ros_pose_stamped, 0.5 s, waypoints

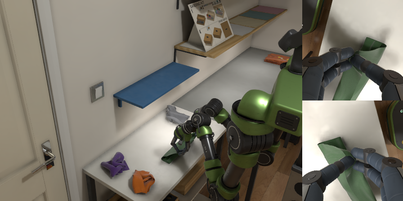R 491 -160 90, 10 -3 -100, -97 24 -10, 0, tips 0 -6 143, 12 6 145, -12 6 145. L 475 38 90, 10 4 -99, 94 34 11, 0, tips 0 6 143, 12 -7 145, -12 -7 145. Camera -189 1071 1093, 55 -67 -50, -76 -64 1
right_pose: {position: {x: 0.4914, y: -0.1598, z: 0.0904}, orientation: {x: -0.614, y: 0.787, z: -0.040, w: 0.030}}
right_gripper: {position: 0.0000}
right_thumb: {thumb_x: 0.0000, thumb_y: -0.0057, thumb_z: 0.1425}
right_index: {index_x: 0.0115, index_y: 0.0061, index_z: 0.1451}
right_middle: {middle_x: -0.0115, middle_y: 0.0061, middle_z: 0.1448}
left_pose: {position: {x: 0.4753, y: 0.0381, z: 0.0904}, orientation: {x: 0.575, y: 0.817, z: 0.044, w: 0.029}}
left_gripper: {position: 0.0000}
left_thumb: {thumb_x: 0.0000, thumb_y: 0.0057, thumb_z: 0.1428}
left_index: {index_x: 0.0115, index_y: -0.0067, index_z: 0.1449}
left_middle: {middle_x: -0.0115, middle_y: -0.0070, middle_z: 0.1449}

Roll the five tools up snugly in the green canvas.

right_pose: {position: {x: 0.4779, y: -0.1604, z: 0.0606}, orientation: {x: -0.614, y: 0.787, z: -0.040, w: 0.030}}
right_gripper: {position: 0.0001}
right_thumb: {thumb_x: 0.0000, thumb_y: -0.0010, thumb_z: 0.1406}
right_index: {index_x: 0.0115, index_y: 0.0027, index_z: 0.1435}
right_middle: {middle_x: -0.0115, middle_y: 0.0026, middle_z: 0.1435}
left_pose: {position: {x: 0.4608, y: 0.0374, z: 0.0604}, orientation: {x: 0.575, y: 0.817, z: 0.044, w: 0.029}}
left_thumb: {thumb_x: 0.0000, thumb_y: 0.0008, thumb_z: 0.1407}
left_index: {index_x: 0.0115, index_y: -0.0035, index_z: 0.1434}
left_middle: {middle_x: -0.0115, middle_y: -0.0030, middle_z: 0.1434}
